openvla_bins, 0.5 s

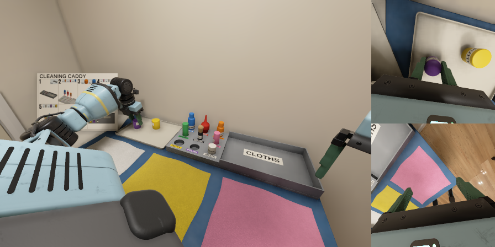R 284 111 216, 0 87 50, 57 41 -71, 110. L -259 -9 758, 10 75 66, 90 21 -38, 37. Base. Head 55 30. Camera 408, 0 -87 -50

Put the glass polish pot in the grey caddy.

128 128 128 128 128 128 255 129 109 115 128 128 128 77 128 128 128 128 128
